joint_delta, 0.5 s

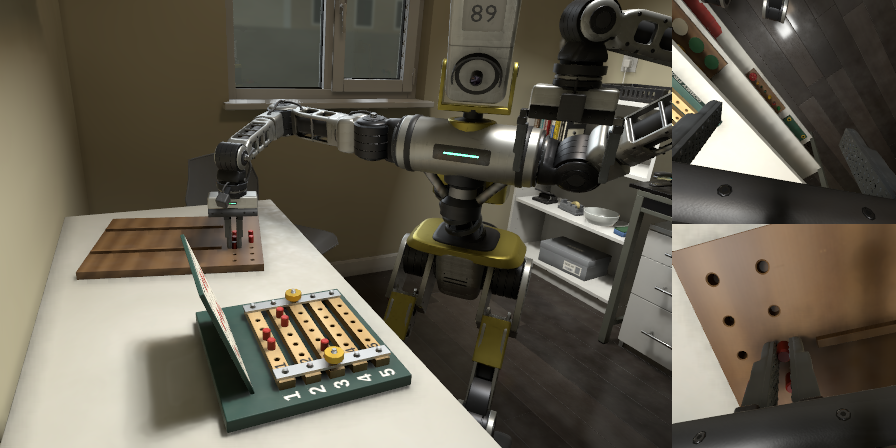R joints 82 107 -92 119 -93 80 -25, 265 -474 33, 0 0 -100, 61 -80 0, 11. L joints 149 48 -110 111 -45 101 -119, 317 191 321, 0 0 -100, 0 100 0, 110. Torso joints 288. Base. Camera 1116 202 486, -84 -41 -35, -45 89 4

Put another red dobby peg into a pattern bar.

R525496593510550606513489 B500500500
